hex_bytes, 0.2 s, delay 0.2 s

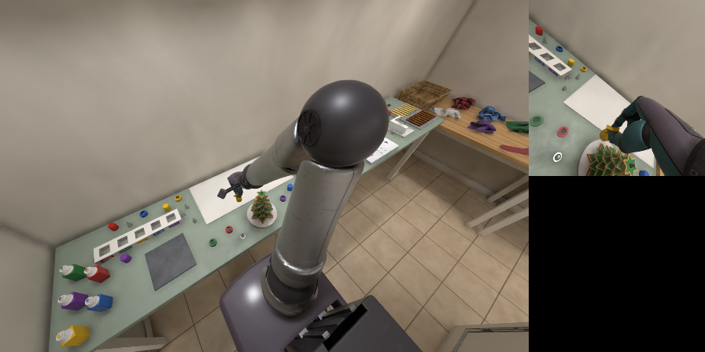R -107 621 440, 0 100 0, -60 0 80, 0, tips 16 38 124, 17 55 125, 7 45 63, -10 43 56, -22 42 51. Base. Camera 889, 0 76 65, 100 0 0

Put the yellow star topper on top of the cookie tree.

6517B67B87F6813844FF3800800800800800800800800800800800800800800800800800800
